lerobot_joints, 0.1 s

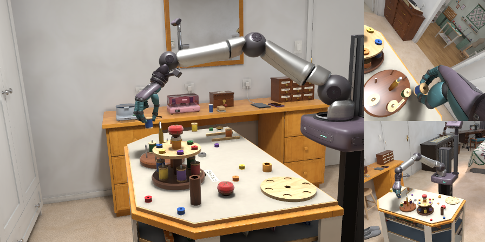R joints 37 59 48 51 -22 50 -31, 749 -131 165, 0 0 -100, 93 37 0, 23, tips 15 28 124, 24 65 125, 6 66 125, -10 42 56, -22 42 51. Torso joints 663. Base. Camera 854 1082 432, -18 -96 -23, -98 20 -5
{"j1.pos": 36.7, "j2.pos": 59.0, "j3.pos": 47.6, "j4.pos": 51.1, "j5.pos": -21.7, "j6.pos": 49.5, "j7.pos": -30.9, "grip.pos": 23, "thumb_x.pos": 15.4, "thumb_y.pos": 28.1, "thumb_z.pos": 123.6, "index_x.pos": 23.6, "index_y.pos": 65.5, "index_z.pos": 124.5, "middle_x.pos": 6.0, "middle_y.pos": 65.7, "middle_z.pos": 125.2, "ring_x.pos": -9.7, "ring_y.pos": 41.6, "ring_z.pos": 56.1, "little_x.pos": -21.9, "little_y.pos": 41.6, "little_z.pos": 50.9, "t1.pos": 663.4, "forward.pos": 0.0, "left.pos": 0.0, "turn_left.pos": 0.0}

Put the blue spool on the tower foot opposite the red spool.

{"j1.pos": 33.2, "j2.pos": 57.8, "j3.pos": 50.5, "j4.pos": 51.1, "j5.pos": -20.8, "j6.pos": 53.3, "j7.pos": -35.2, "grip.pos": 8, "thumb_x.pos": 15.0, "thumb_y.pos": 35.6, "thumb_z.pos": 122.2, "index_x.pos": 23.2, "index_y.pos": 63.1, "index_z.pos": 123.9, "middle_x.pos": 5.9, "middle_y.pos": 61.2, "middle_z.pos": 122.9, "ring_x.pos": -10.3, "ring_y.pos": 42.6, "ring_z.pos": 55.7, "little_x.pos": -21.5, "little_y.pos": 41.6, "little_z.pos": 50.8, "t1.pos": 663.3, "forward.pos": -0.1, "left.pos": -0.1, "turn_left.pos": 0.0}
